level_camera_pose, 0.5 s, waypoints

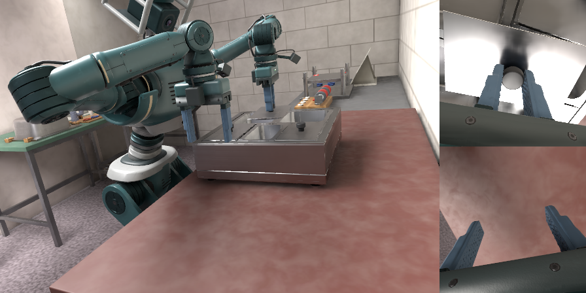R -49 186 701, -1 100 0, 91 1 -42, 80. L 130 197 1008, 0 100 1, -34 1 -94, 25. Base. Camera 383, -4 29 96, 99 14 0
R488546425499600500591501458080 L533549502500600501466501406025 B500500500

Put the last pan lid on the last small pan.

R487547425499600500591501459080 L527549493500600501458501409001
